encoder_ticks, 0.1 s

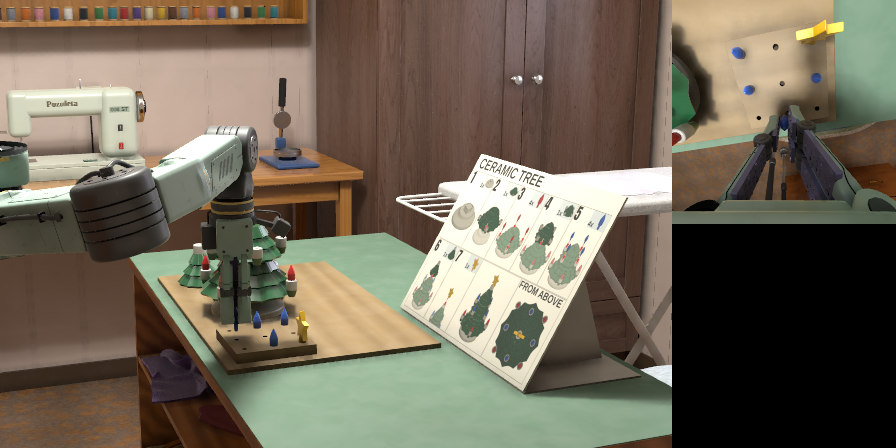R joints 77 100 -79 131 -76 92 71, 572 -62 70, 0 0 -100, -27 -96 0, 10. Torso joints 588. Base. Camera 61 -1482 535, 42 88 -22, 90 -43 0
2928,3181,1154,3542,1189,3095,2855,10,588,0,0,2048

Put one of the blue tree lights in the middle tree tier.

2875,3214,1201,3521,1244,3113,2927,0,587,0,0,2048
